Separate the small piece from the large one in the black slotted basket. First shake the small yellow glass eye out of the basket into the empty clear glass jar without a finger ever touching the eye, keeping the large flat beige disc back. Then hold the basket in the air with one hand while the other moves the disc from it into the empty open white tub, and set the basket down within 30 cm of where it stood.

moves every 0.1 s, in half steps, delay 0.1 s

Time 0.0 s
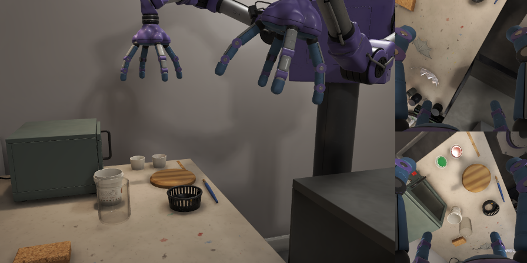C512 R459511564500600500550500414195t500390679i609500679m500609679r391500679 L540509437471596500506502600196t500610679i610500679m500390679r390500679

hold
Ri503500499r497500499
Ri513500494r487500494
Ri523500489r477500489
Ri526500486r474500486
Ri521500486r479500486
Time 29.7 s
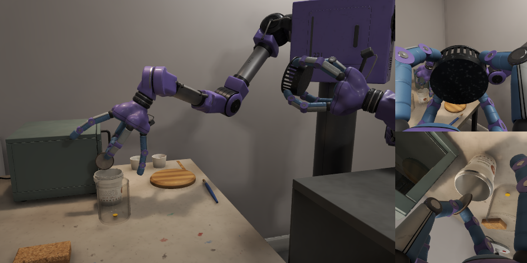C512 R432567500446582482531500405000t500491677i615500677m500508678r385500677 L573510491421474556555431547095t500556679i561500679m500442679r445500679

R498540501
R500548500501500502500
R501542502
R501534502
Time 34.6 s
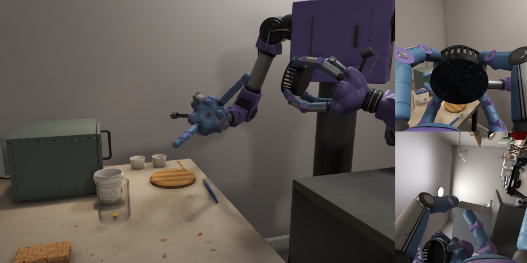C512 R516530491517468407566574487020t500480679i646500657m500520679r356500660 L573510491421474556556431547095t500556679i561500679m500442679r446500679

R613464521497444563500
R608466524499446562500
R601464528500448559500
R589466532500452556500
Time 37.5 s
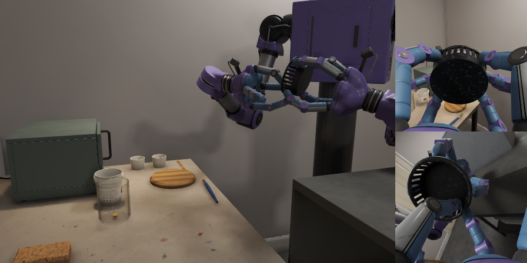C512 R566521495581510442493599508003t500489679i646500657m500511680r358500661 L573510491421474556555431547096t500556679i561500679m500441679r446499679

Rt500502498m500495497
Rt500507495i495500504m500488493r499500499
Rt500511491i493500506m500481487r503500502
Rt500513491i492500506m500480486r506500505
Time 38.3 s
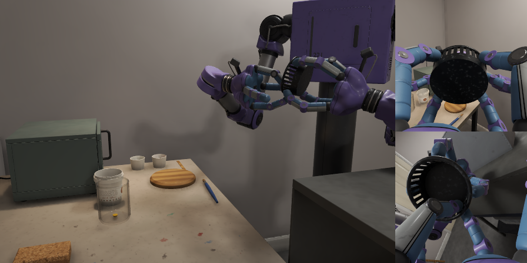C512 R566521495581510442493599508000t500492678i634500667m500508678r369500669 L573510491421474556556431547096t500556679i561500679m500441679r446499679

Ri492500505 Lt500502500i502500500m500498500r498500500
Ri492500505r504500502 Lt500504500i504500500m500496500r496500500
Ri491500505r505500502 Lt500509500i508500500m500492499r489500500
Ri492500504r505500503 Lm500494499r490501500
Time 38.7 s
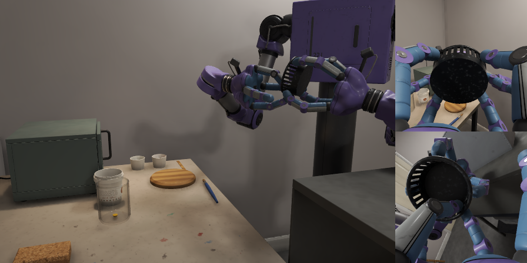C512 R566521495581510442493599508000t500492678i624500673m500508678r375500673 L573510491421474556556431547103t500560679i564500679m500438680r442499679

Ri494500503r506500503 Li501500500r493501500
Ri496500502r505500502 Lm500500499
R493498504 Lm500501500
R481494512r503500501
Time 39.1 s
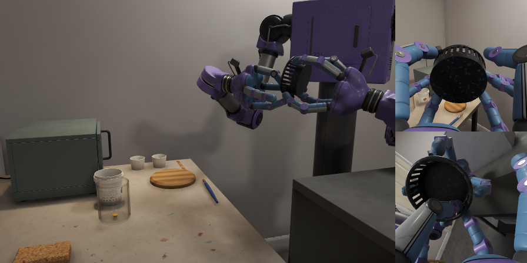C512 R566521495581510442493599508000t500492678i617500677m500508678r382500676 L573510491421474556555431547113t500566679i567500679m500433678r434500679

R468492521498500496500
R459492529494502494500
R454500524486508487500
R453514514475518475500
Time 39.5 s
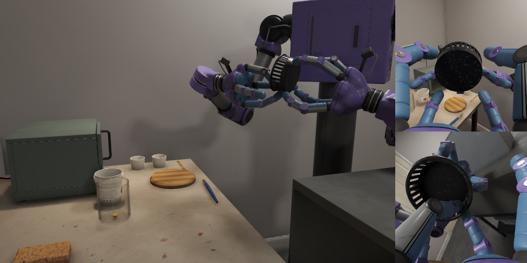C512 R559519500580506441496600505000t500492678i616500677m500508678r384500677 L573510491421474556555431547113t500566679i567500679m500434679r434500679

R446528504469530467500
R431542498469546462500
R417554497473558462500
R406562498481568465500
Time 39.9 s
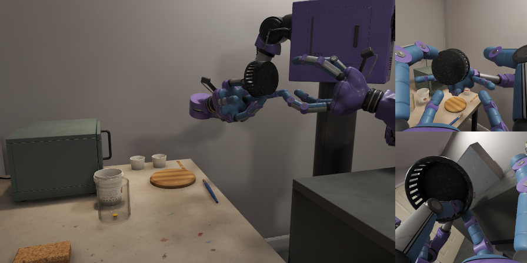C512 R545525500560475424517597482000t500492678i616500677m500508678r384500677 L573510491421474556555431547113t500566679i567500679m500434679r434500679

R399566497491574466500
R398568500500574470500
R402568500509572475500
R409566499517570477500
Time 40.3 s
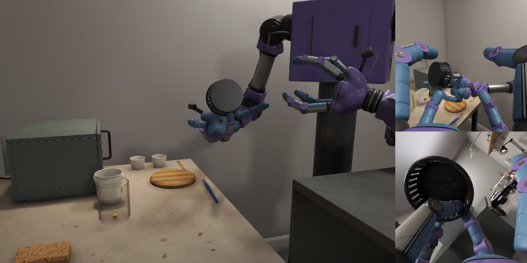C512 R521538499509463407524591466000t500492678i616500677m500508678r384500677 L573510491421474556555431547113t500566679i567500679m500434679r434500679

R418562496524564481500
R426560494529558482500
R442552492530546484500
R463536495526530489500
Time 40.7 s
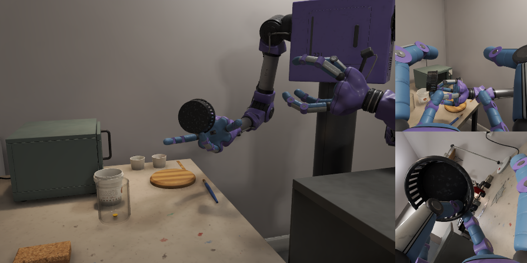C512 R502552498464482409523593472000t500492678i616500677m500508678r384500677 L573510491421474556555431547113t500566679i567500679m500434679r434500679

R478524498519520492500
R488512499509512495500
R496502500
hold
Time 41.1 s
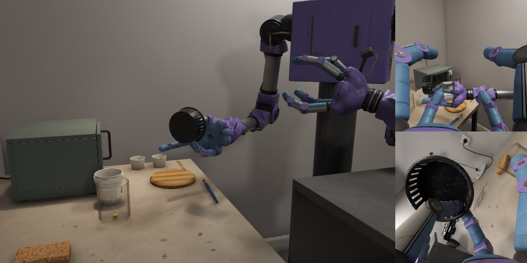C512 R497557498452493413524595480000t500492678i616500677m500508678r384500677 L573510491421474556556431547113t500566679i567500679m500434679r434500679

hold
hold
R494502501503504501500
R492504502504506500500
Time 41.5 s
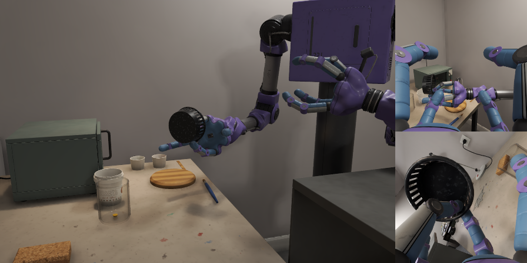C512 R497557498452494413524595480000t500492678i616500677m500508678r384500677 L573510491421474556555431547113t500566679i567500679m500434679r434500679

R493508499505506497500
R495510498507504496500
R495508498508504498500
R494506501508504498500
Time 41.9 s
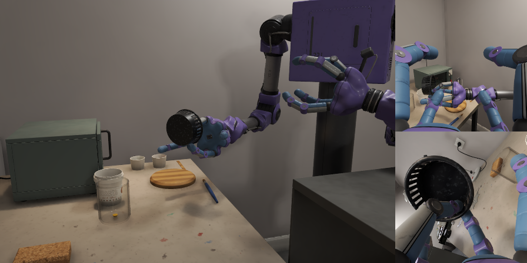C512 R495559498448498415524595482000t500492678i616500677m500508678r384500677 L573510491421474556555431547113t500566679i567500679m500434679r434500679

R486516499515510494500
R471532497527518488500
R468540495538522482500t500512493m501480487
R473542496542518480500
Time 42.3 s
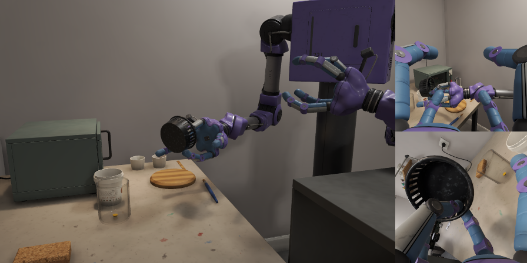C512 R490564498440514421530595495000t500492678i616500677m500508678r384500677 L573510491421474556555431547113t500566679i567500679m500434679r434500679

R479538495541514478500
R486536494540508477500
R494532494541504476500
R502530495541498474500
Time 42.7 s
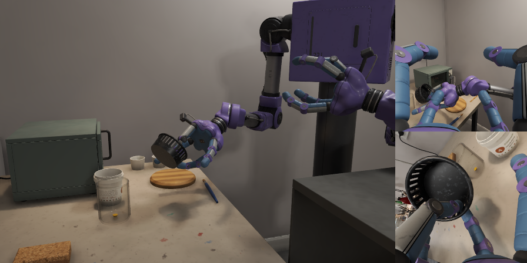C512 R486574497439546435545587519000t500492678i616500677m500508678r384500677 L573510491421474556555431547113t500566679i567500679m500434679r434500679

R509528495541494471500
R512528498543488470500
R518528500544484472500
R521532505546482471500
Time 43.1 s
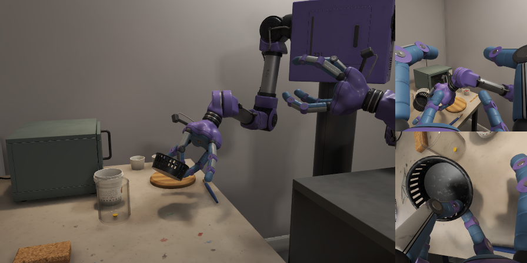C512 R489581497455574450558567546000t500492678i616500677m500508678r384500677 L573510491421474555555431547113t500566679i567500679m500434679r434500679

R524534510547478468500
R523532517547474468500
R517526520544474472500
R512518519536478479500
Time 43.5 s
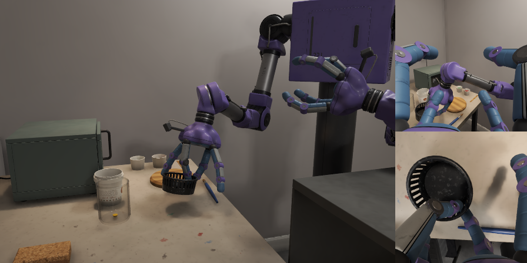C512 R495589500480594473559533574000t500492678i616500677m500508678r384500677 L573510491421474555555431547113t500566679i567500679m500434679r434500679

R505510513524486485500
R502504508
hold
hold
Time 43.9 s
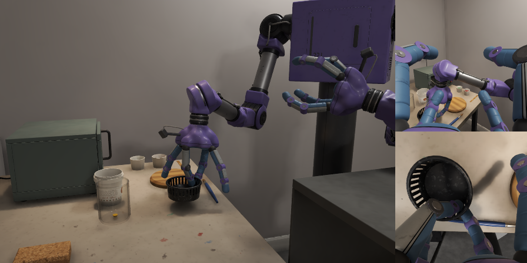C512 R497591503490598485554518582000t500492678i616500677m500508678r384500677 L573510491421474556555431547113t500566679i567500679m500434679r434500679

hold
R498516501
R498530501499500498500
R498532501
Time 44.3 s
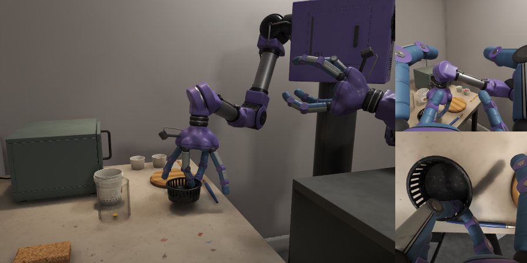C512 R497593503491599485554517582000t500492678i616500677m500508678r384500677 L573510491421474556556431547113t500566679i567500679m500434679r434500679

R500524500
R500518500
R500512500
R500506500
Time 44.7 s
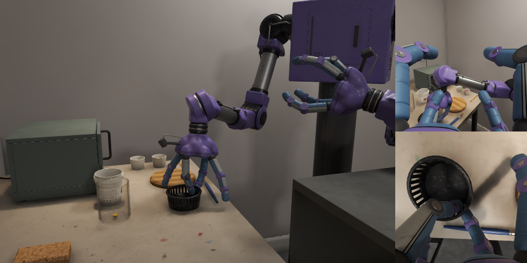C512 R497598503491599485554517582000t500492678i616500677m500508678r384500677 L573510491421474556555431547113t500566679i567500679m500434679r434500679

R500504500
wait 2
Rt500510494m500485491
Rt500503498m500495497
Rt500499500m500501500
Rt500497500m500503500
Rt500495500m500505500
Rt500488500i515500492m500513500r486500492
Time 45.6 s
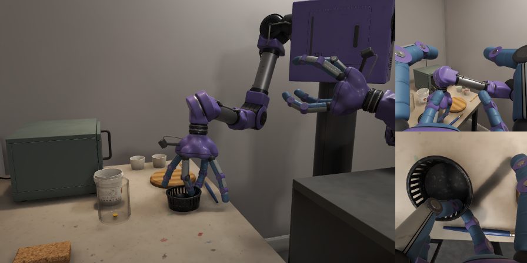C512 R497599503491598485554517582000t500490678i616500677m500509679r384500677 L573510491421474556555431547113t500566679i567500679m500434679r434500679

Rt500490500i519500489m500511500r483500491
Rt500494501i523500485m500507501r483500490
Ri516500489r485500490
Ri511500492r487500490
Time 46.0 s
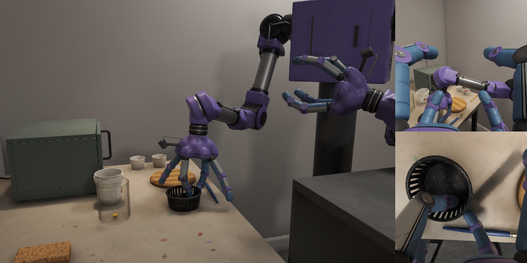C512 R497599503491598485554517582022t500479679i634500667m500520678r368500669 L573510491421474556555431547113t500566679i567500679m500434679r434500679

R502498499i506500495r490500492
R502486499
R501472502
R502458504498500501500i502500498
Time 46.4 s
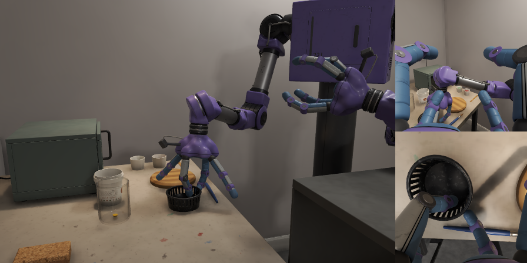C512 R497598503491598485554517582022t500479679i644500659m500521679r356500659 L573510491421474556555431547113t500566679i567500679m500434679r434500679

R504448507496500502500r499500499
R510438515492500506500
R518432525485500510500i503500497
R522424533479500516500
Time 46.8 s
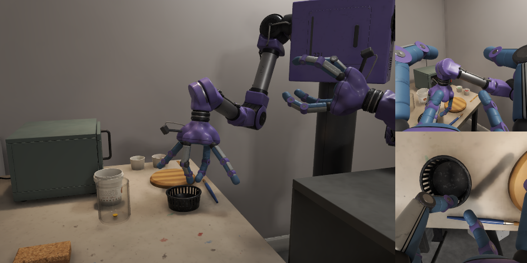C512 R498586505489598481554522582022t500479679i644500660m500521679r354500658 L573510491421474556555431547113t500566679i567500679m500434679r434500679

R524420537474500519500
R524430533477498517500
R520446525481498512500
R512470514
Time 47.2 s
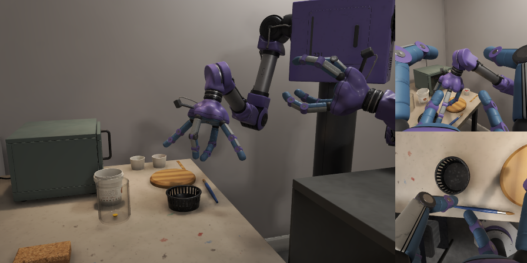C512 R503570512476591465549542576022t500479679i644500660m500521679r354500657 L573510491421474556556431547113t500566679i567500679m500434679r434500679

R505492504496500502500
hold
hold
hold
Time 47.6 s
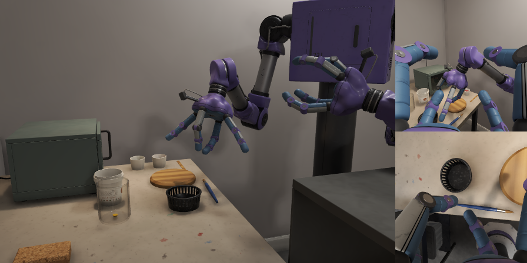C512 R504566513474588461548547574022t500479679i643500660m500521679r354500657 L573510491421474556555431547113t500566679i567500679m500434679r434500679

hold
hold
hold
hold
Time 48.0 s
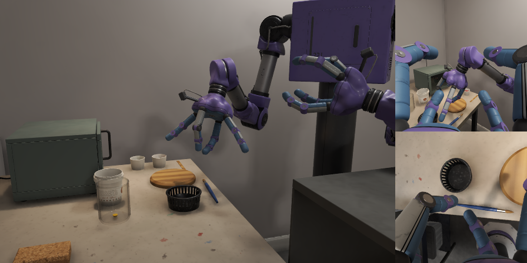C512 R504566513474588461548547574022t500479679i643500660m500521679r354500657 L573510491421474556556431547113t500566679i567500679m500434679r434500679

hold
hold
hold
hold
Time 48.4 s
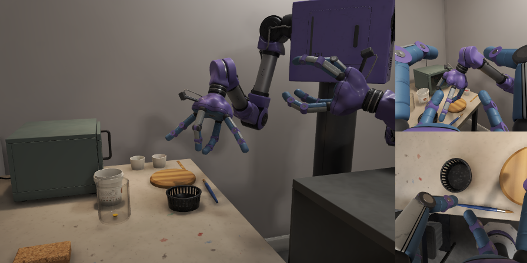C512 R504566513474588461548547574022t500479679i643500660m500521679r354500657 L573510491421474556555431547113t500566679i567500679m500434679r434500679

done
